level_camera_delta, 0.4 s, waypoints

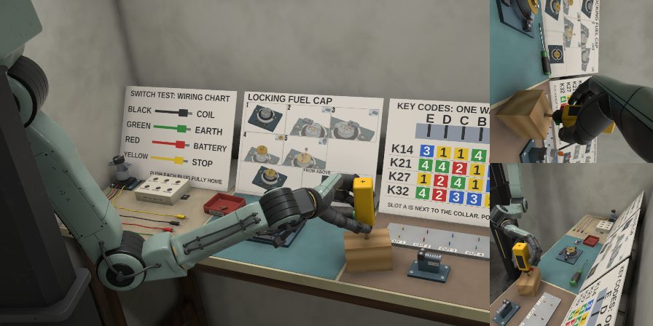R 140 813 1228, 77 63 6, 9 -20 98, 57, tips 19 18 149, 27 94 150, 5 95 150, -16 95 145. Camera 949, -7 46 88, 99 16 0

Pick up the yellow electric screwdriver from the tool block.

R496470502479497522501t500500500i500500500m500500500r500500500
